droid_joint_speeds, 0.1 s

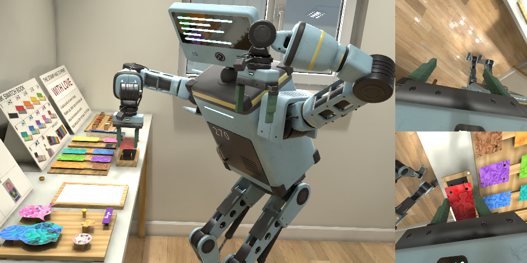R joints 135 60 -101 128 -85 87 10, 413 -253 874, 1 -1 -100, 84 -54 1, 53. L joints 33 122 37 117 -43 103 -137, 327 339 1134, 0 0 -100, 0 -100 0, 110. Torso joints 328. Base. Camera 1059 1113 1378, -56 -78 -28, -82 56 7

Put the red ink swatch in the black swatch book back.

[-0.01, -0.03, 0.00, 0.00, -0.01, 0.00, -0.01, 0.55, 0.01, -0.01, 0.00, 0.00, 0.00, 0.01, 0.00, 0.00, 0.000, 0.000, 0.000, 0.00]
